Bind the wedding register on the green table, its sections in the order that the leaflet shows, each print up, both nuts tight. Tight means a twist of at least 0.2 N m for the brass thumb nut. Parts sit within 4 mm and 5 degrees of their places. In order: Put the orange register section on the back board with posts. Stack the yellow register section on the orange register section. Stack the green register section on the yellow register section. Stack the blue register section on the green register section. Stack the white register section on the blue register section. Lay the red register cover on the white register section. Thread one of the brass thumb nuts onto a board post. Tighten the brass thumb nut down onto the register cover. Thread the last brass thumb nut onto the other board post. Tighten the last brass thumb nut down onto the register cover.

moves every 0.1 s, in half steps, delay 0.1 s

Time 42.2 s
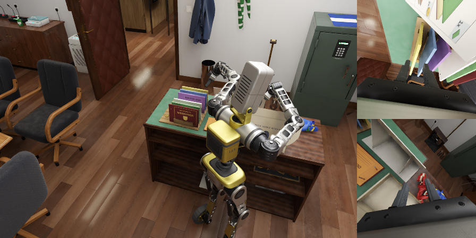C539 R654765633506577564572453550042e661743529 L550787712455587517466501406034e591732632

L463548515500502500500
L460556516
L460558516
L466556513e465526519
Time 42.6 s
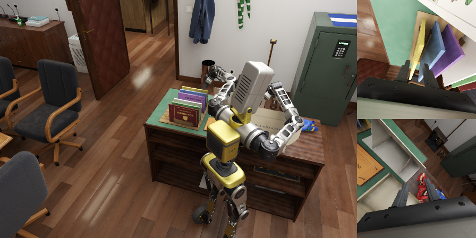C539 R654765633506577564572453550042e661743529 L542798715455587517465500406034e584740636

L472550512e467524516
L477544508
L481538506498500499500
L488524506
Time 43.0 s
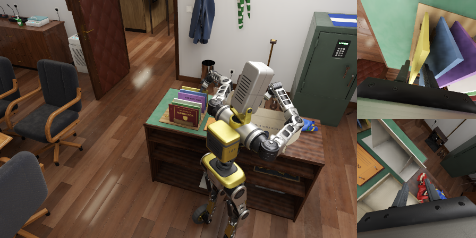C539 R654765633506577564572453550042e661743529 L537808717455588517465500406034e578745639

L491516503
hold
hold
hold
hold
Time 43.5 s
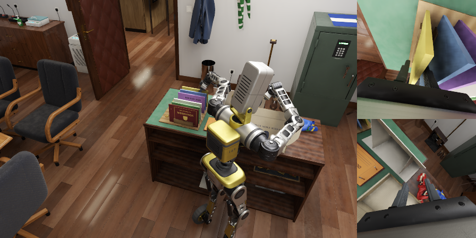C539 R654765633506577564572453550042e661743529 L536810717455588517465500406034e576747639

L500500500500500500466
hold
hold
hold
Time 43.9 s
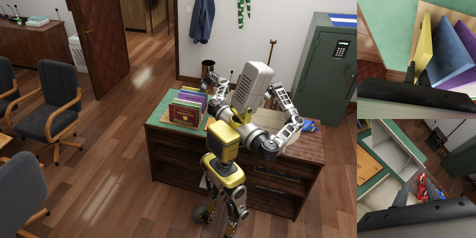C539 R654765633506577564572453550042e661743529 L536810717455588517465500406010e576747639

L500498500
L500490500
L500478500
L500456500
L500434500502500501500
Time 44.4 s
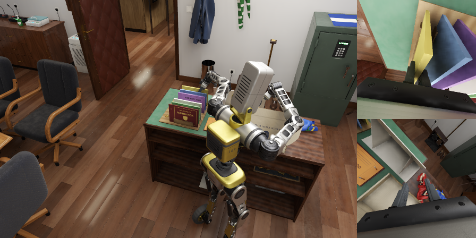C539 R654765633506577564572453550042e661743529 L536805717456588516465500406010e577744639

L501416498504498498500
L503404499506494492500e505436496
L507394497509488487500e498422496
L506386492511484481500
